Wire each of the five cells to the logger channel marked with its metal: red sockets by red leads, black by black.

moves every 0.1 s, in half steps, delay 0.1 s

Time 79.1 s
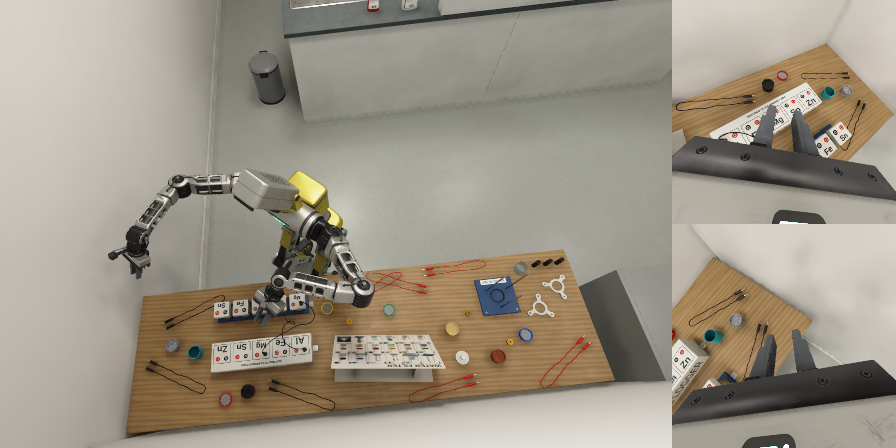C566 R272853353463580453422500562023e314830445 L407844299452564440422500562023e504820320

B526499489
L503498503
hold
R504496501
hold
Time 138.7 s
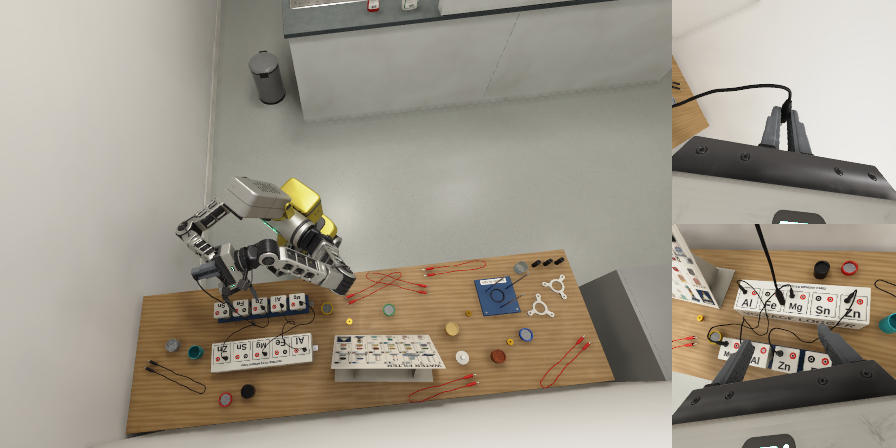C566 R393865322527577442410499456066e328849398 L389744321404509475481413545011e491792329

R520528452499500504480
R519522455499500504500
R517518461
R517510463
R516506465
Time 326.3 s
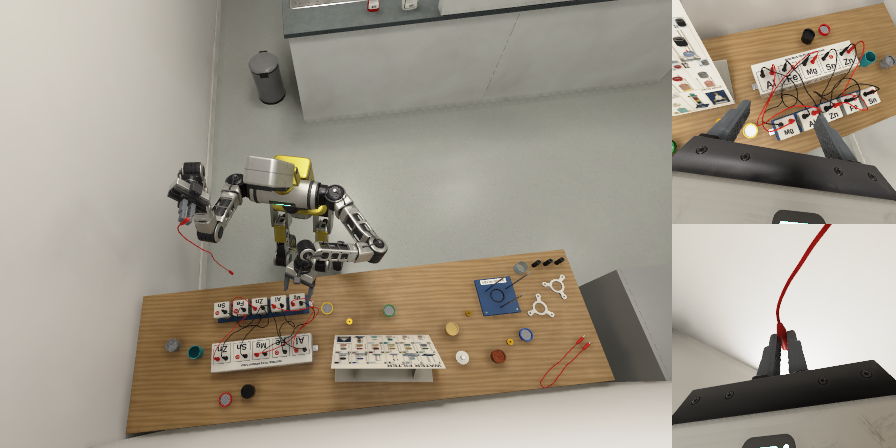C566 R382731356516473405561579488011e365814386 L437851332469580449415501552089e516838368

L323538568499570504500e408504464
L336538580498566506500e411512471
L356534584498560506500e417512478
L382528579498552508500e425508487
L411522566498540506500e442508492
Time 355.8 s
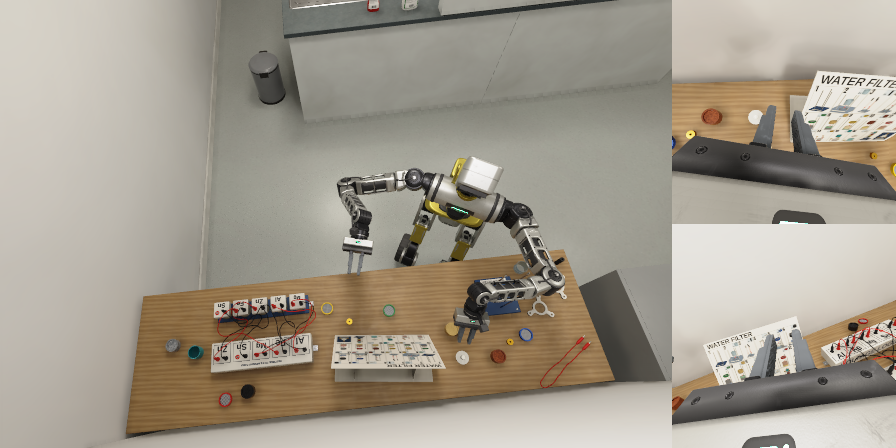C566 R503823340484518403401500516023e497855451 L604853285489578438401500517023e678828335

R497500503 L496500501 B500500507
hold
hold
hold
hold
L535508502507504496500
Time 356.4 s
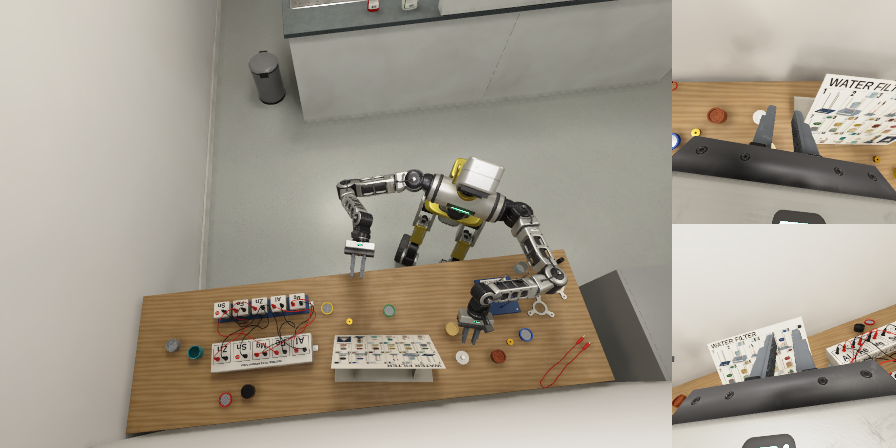C566 R504823339485518403401500515023e497855450 L605853285490578438401500516023e678828336

L572516502515510492500
L608524499522514488500
L626528502527518485500
L636530503530520483500e590512528
L638530504532520482500
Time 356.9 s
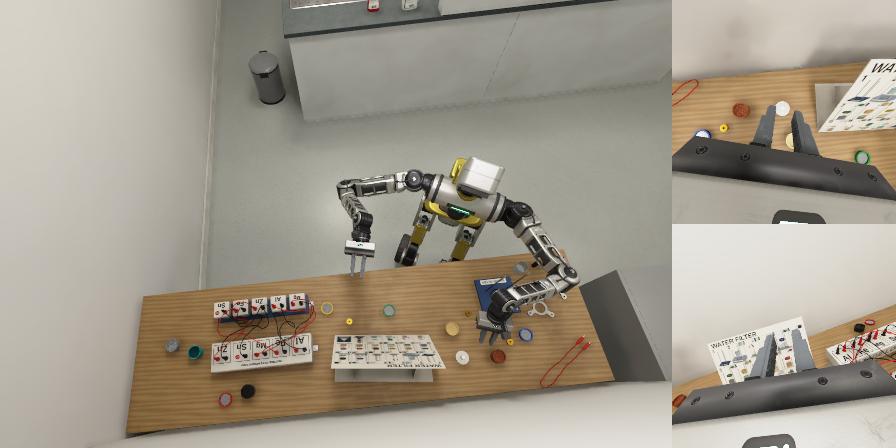C566 R504823339485518403401500515023e497855450 L629858286492588453404506528023e699832340

L638528504530520482500
L638530506530520482500
L640530504530520483500
L638528504530520483500
L638526504530520482500
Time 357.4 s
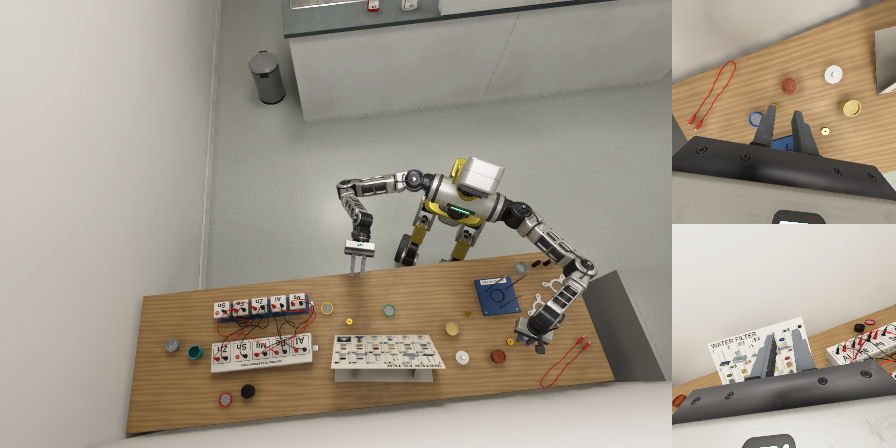C566 R504823339485518403401500515023e497855450 L666866286500598480412510547023e714836347

L638526504530520482500e521500514
L640526504530518482500e517498513
L643524503530518482500
L641526502530520482500
L639526502528520481500
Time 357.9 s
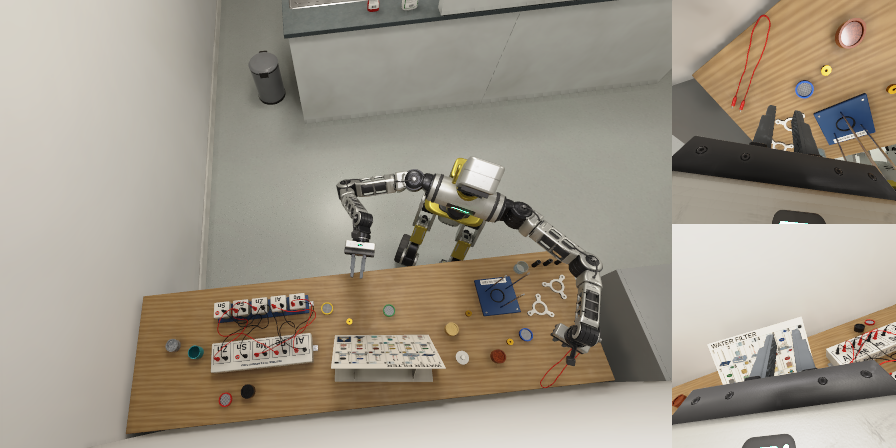C566 R504823339485518403401500515023e497855450 L703873287515599506423507564023e718836350

L628530503526520482500
L616536502523518484500
L598548499520514487500
L580562498516512488500
L549580497510508493500
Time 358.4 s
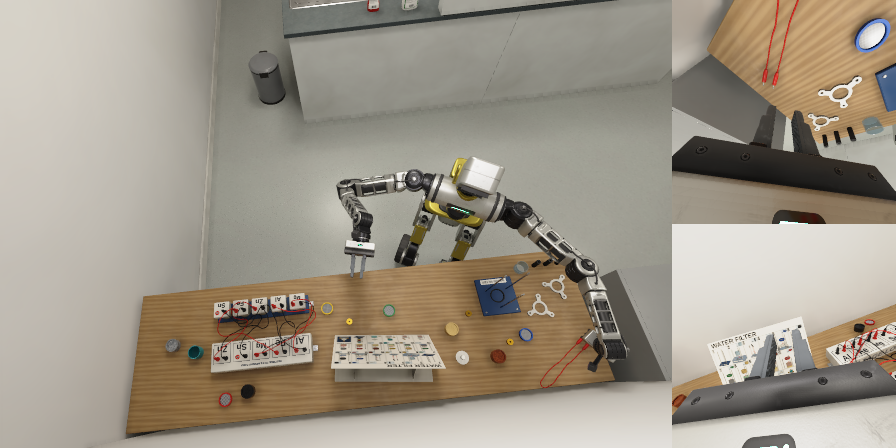C566 R504823339485518403401500515023e497855450 L734883288529593525434500575023e712839346

L523590498504506495500
L507584498
L501568498
L497540497
hold
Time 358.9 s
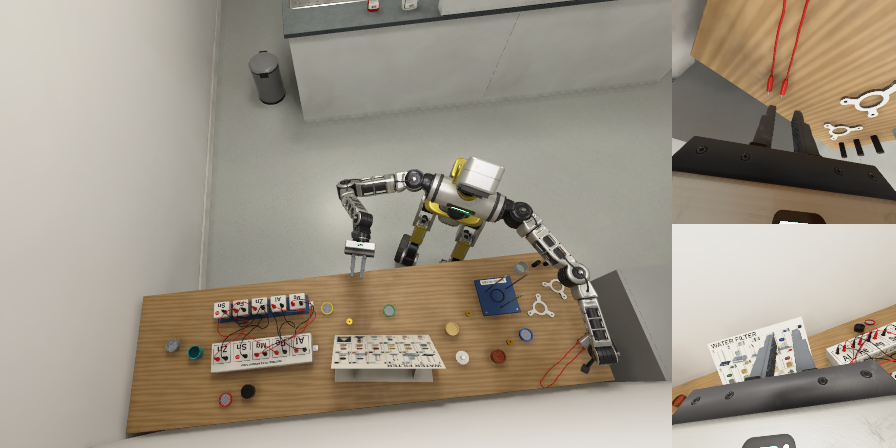C566 R504823339485518403401500515023e497855450 L739903288533591527437500578023e711848344

hold
hold
hold
L510520507
L520542516
L529558523e522514517
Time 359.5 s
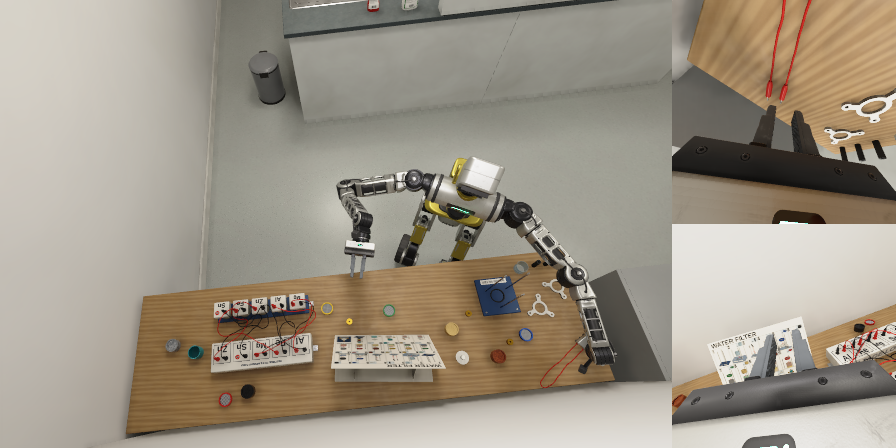C566 R504823339485518403401500515023e497855450 L740906289533591526437500578023e712849346

L529560523500502500500
L524552519
L517540513
L512532510
L510530507
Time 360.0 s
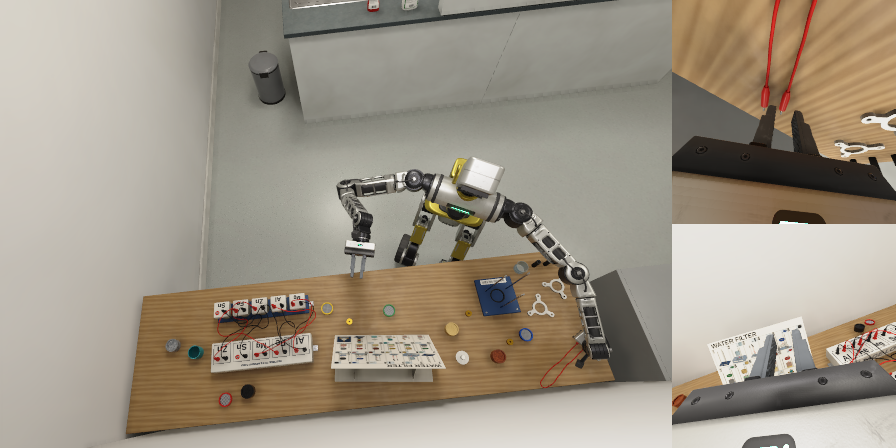C566 R504823339485518403401500515023e497855450 L746920293533591526438500578023e715853348

L509530507
L505528504
L503518503
hold
L500500500
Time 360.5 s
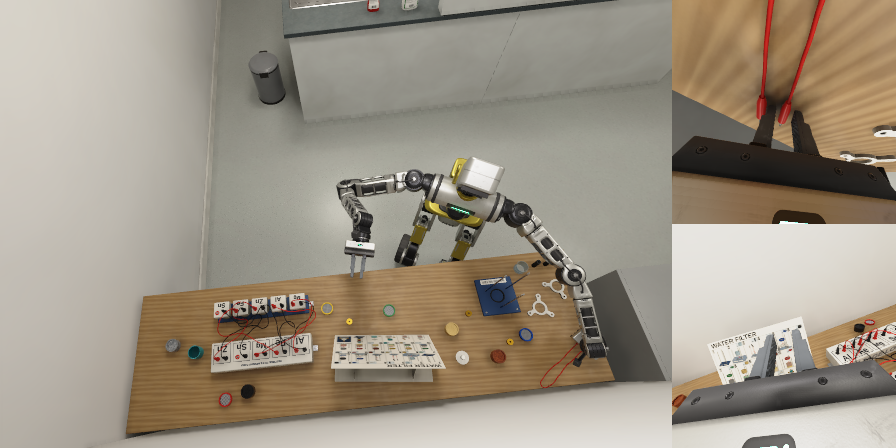C566 R504823339485518403401500515023e497855450 L748926295533591526438500578023e714856348

L500500500500500500477
hold
hold
hold
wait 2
R500500500500500500540 L500472500
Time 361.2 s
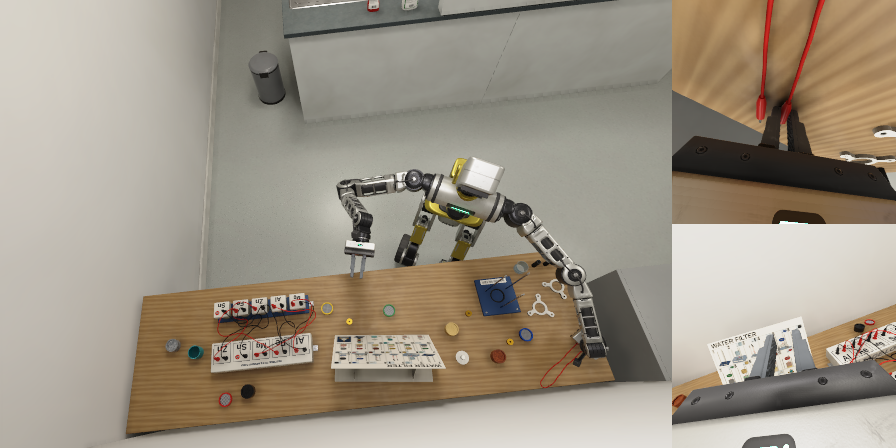C566 R504823339485518403401500515023e497855450 L748926295533591526438500578011e715856348

R500500500500500500540 L500440500
R499500502500500500540 L497414495495494503500
R500500500500500500527 L491404489491488504500
R500500500 L480398476479476507500
L469396462468462510500
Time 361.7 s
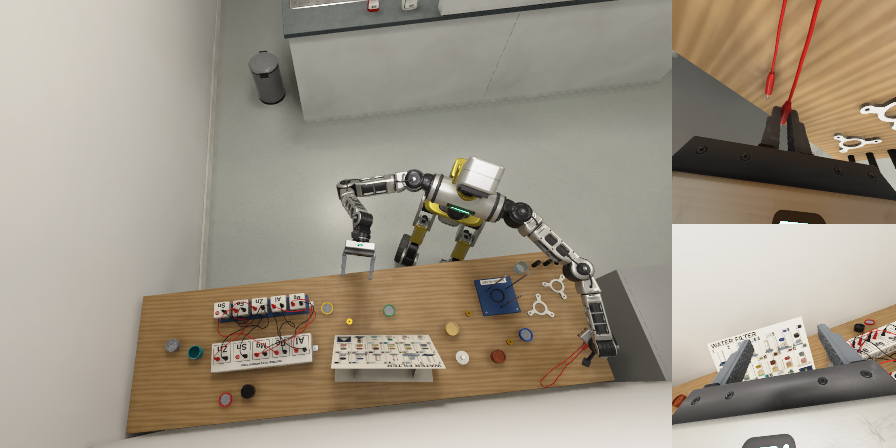C566 R504823339485518403401500515090e497855450 L746907293530593523433503574011e721847352

L464392452461452514500
L459388447456446517500e503458505
L460384449455444519500
L465380455457444521500
L469376464457444525500
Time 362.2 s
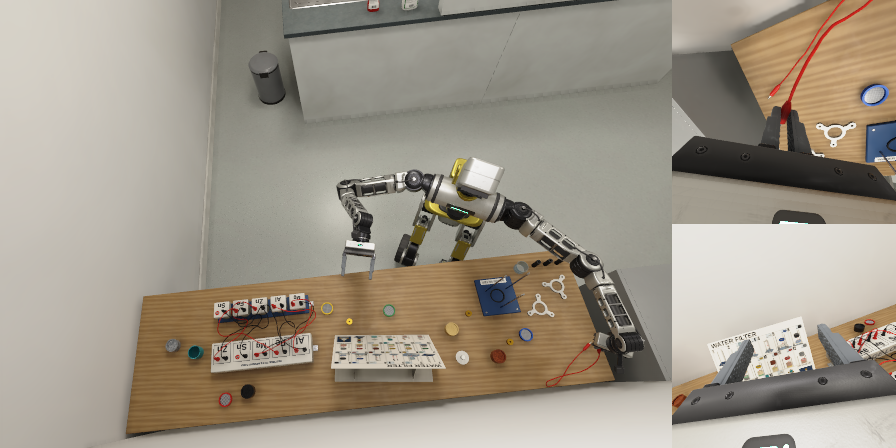C566 R504823339485518403401500515090e497855450 L736877280511599495406512533011e722837353

L473372471459444528500
L476366481462444533500
L480364490464446538500
L484364499466448540500e510468515
L489364509469448543500e510468522
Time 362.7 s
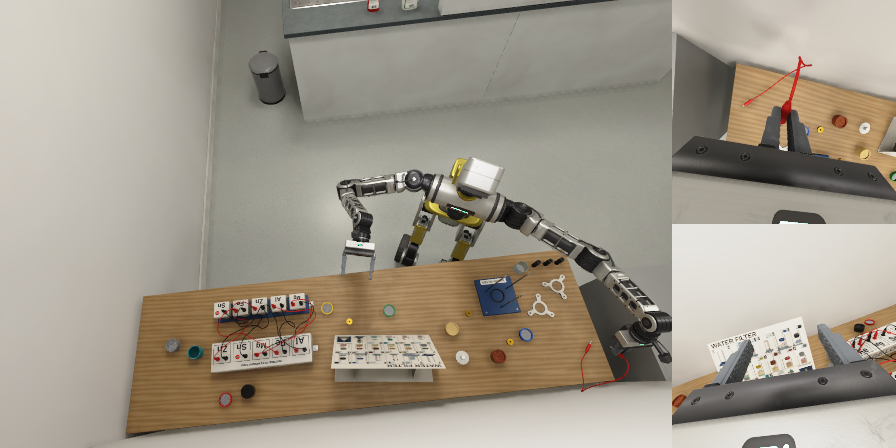C566 R504823339485518403401500515090e497855450 L730842275493592462403485483011e724829357

L495364519470450548500
L498364529471454550500
L503366540472456554500
L505366547473460557500
L498366551474466555500
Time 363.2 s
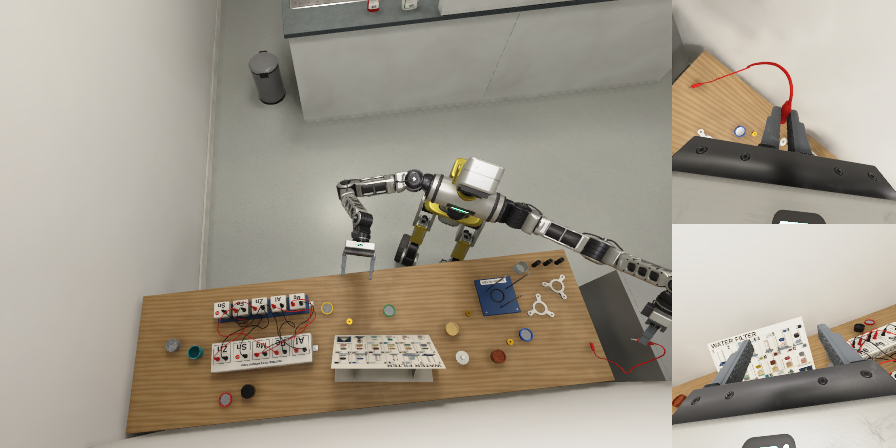C566 R504823339485518403401500515090e497855450 L729806283477571433435438456011e726823362

L481366551474472549500
L452372545475484537500e497472512
L426382535475496522500e488468505
L398400523476508504500e477466493
L380416514477518492500e468466487
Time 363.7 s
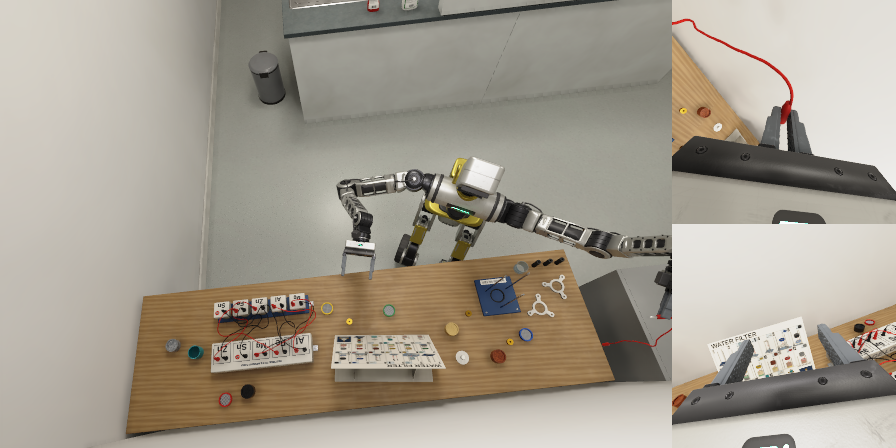C566 R504823339485518403401500515090e497855450 L718772294469544416467412466011e724815364

L370430513482522484500
L366438518482524482500
L364448524482526482500
L363454528482526482500
L362462534484526483500e460472489
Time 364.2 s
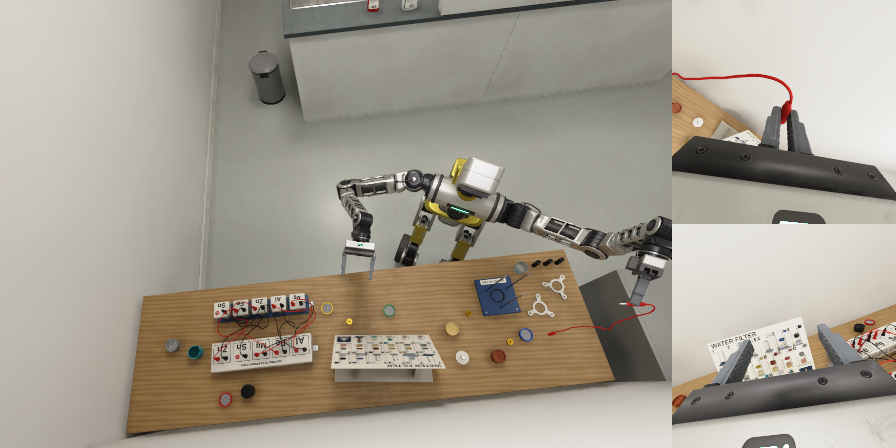C566 R504823339485518403401500515090e497855450 L683755300457535417450414490011e713806359

L359468541484526483500e459472490
L362476548486528484500e457474490
L363484551486528484500e453476489
L364492555488528484500e453478491
L366498562488528484500e450478492
